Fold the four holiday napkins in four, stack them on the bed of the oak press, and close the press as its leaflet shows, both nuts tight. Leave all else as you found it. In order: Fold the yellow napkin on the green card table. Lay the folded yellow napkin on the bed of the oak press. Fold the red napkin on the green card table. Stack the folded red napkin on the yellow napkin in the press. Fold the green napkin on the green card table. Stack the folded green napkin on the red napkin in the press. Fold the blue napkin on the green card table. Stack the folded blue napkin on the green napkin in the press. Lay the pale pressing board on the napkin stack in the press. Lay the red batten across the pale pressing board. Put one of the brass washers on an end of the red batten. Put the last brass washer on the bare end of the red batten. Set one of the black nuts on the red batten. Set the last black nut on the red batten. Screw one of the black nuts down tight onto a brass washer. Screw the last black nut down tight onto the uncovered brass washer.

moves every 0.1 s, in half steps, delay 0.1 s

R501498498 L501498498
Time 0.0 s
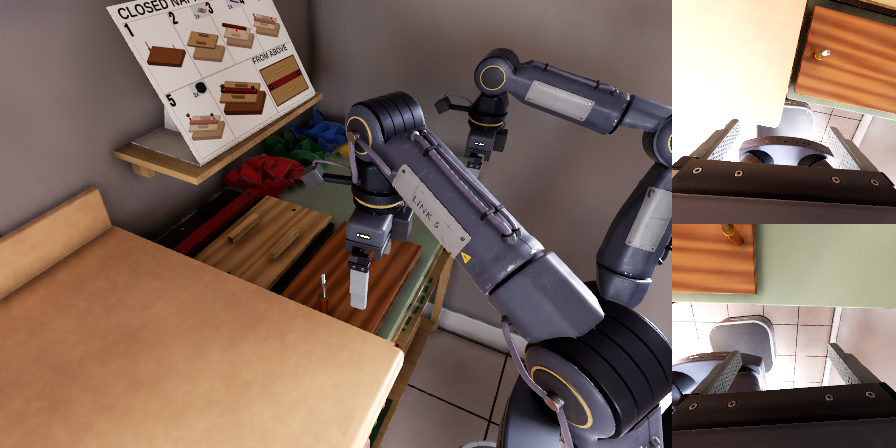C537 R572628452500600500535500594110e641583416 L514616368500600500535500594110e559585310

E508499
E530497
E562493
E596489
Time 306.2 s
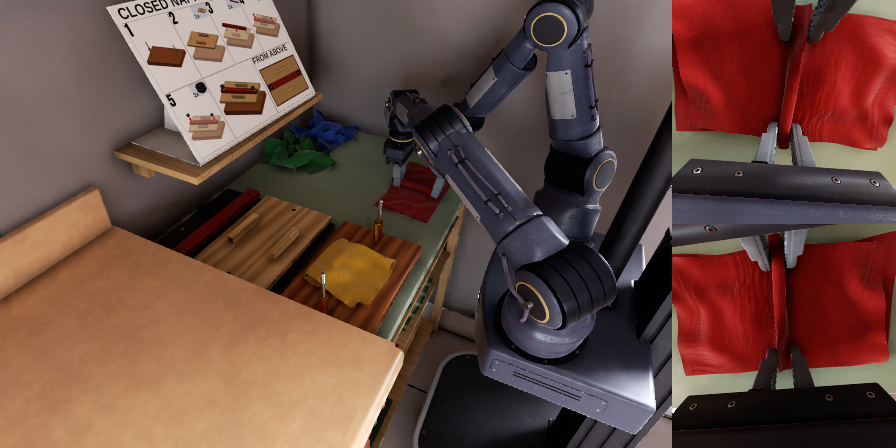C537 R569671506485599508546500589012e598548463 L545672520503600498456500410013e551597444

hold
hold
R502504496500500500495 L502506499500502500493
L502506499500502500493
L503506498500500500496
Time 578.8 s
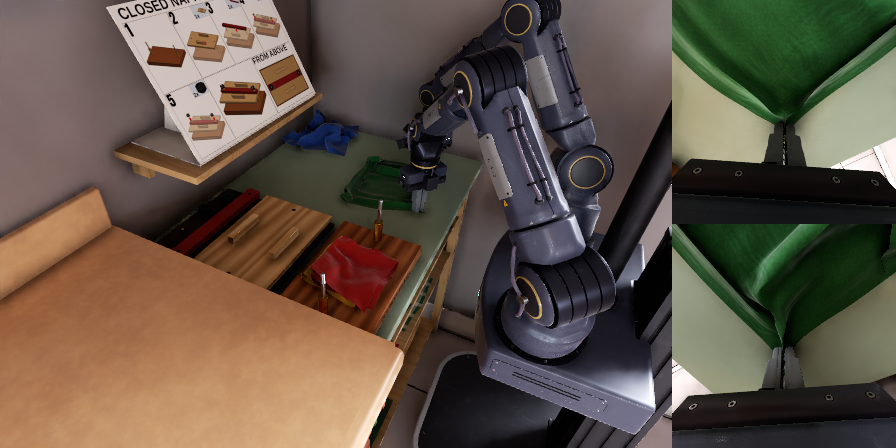C537 R571671544509599507437500578002e599555498 L554671487500600500590500543002e561564426

R498442491502494503500 L494442492500514503500
R498442491502494503500 L495442494500514503500
R495442491502494503500 L494442495498512501500
R497440490501492504500e540480479 L494440495501514502500
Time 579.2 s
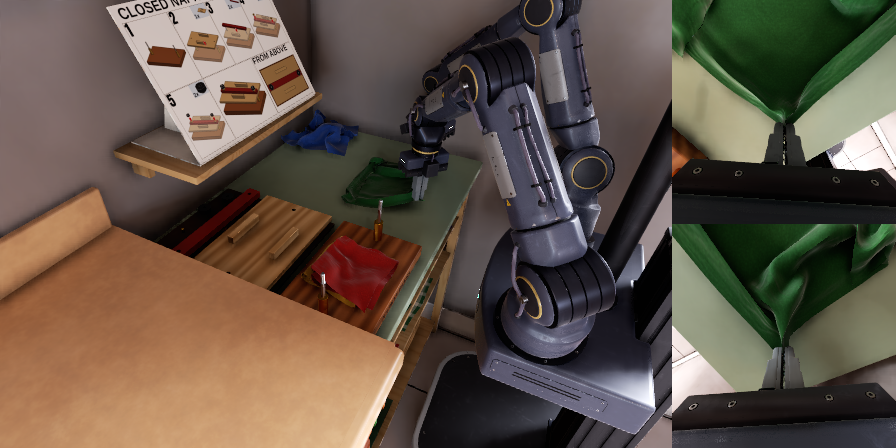C537 R570660542506599508434497575002e607551495 L553660487498600501594501535002e562560421

R501428489501490504500 L491430495501520502500
R505416486502488503500 L486418495501526504500
R507410487502486503500 L486410495499530506500
R507410487501486504500 L486408495499532506500
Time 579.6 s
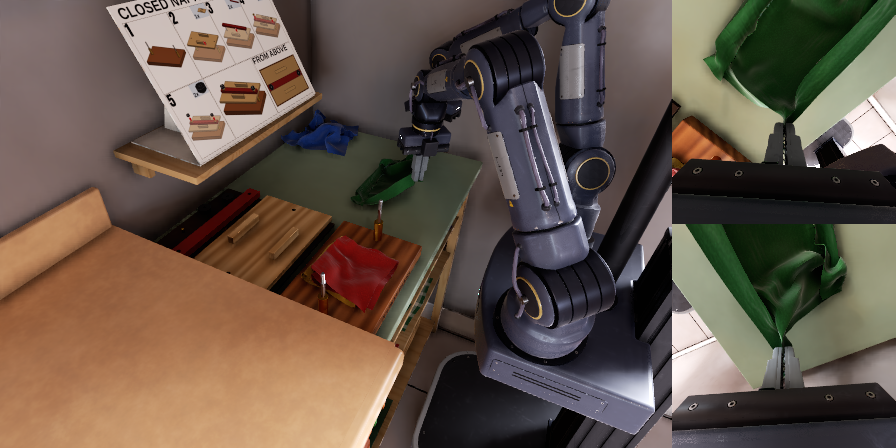C537 R570645540502599510428495570002e618546491 L550645486497600502598503520002e561556415

R507410487501486504500 L486410495501530504500
R506410485502486503500 L486410495501530504500
R506410485502486503500 L486412495501530504500
R509414485500486503500 L491414495498530504500
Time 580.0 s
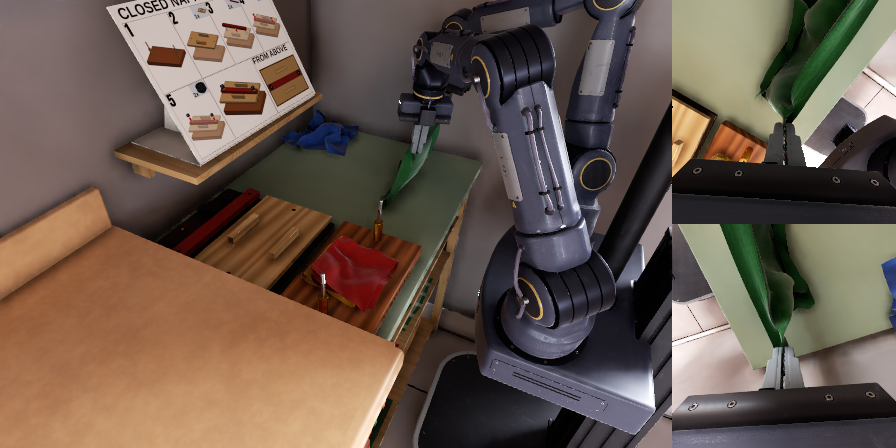C537 R572626537498599511422491562002e634544490 L547626486494600503600506497002e562553408

R516420485500486500500 L504420492498528501500
R525432486500486497500 L520432487498524501500
R529436485500486497500 L528436484498522501500
R531436484500488497500 L529438482497522500500
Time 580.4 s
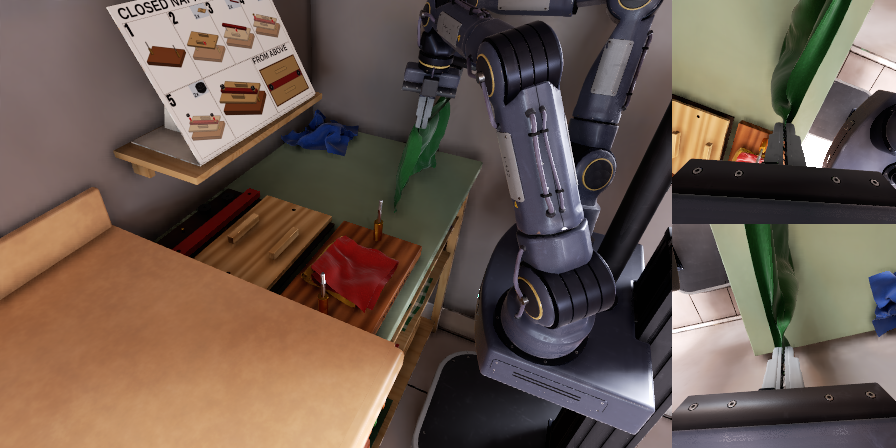C537 R575610535497599510416492554002e645545490 L549610484493600504597507478002e562551405

R529436482500488497500 L529438482496522498500
R531440481499488496500 L531440481497522500500
R549450475499490496500 L548448473499518498500
R566464467500494497500 L563464464499512498500
